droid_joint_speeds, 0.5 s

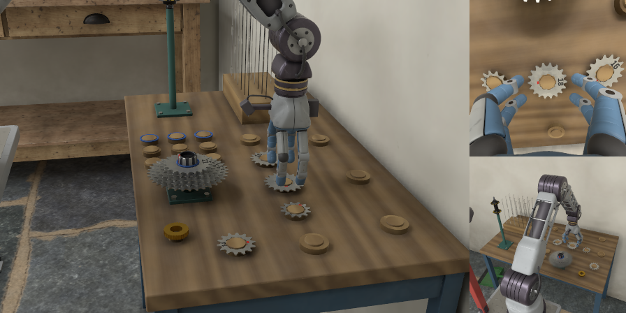R joints 1 45 94 0 41 -84, 913 -8 43, -1 0 -100, 11 99 0, 76, tips 18 -46 147, 18 46 147, -18 46 147, -18 -46 147. Torso joints 320. Base. Camera 598 -937 519, 20 88 -42, 98 -22 1

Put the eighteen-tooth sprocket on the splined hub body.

[0.00, 0.05, 0.00, 0.00, -0.05, 0.00, 0.40, 0.000, 0.000, 0.000, 0.000, 0.000, 0.000, 0.000, 0.000, 0.000, 0.000, 0.000, 0.000, 0.000, 0.000, 0.000, 0.000]
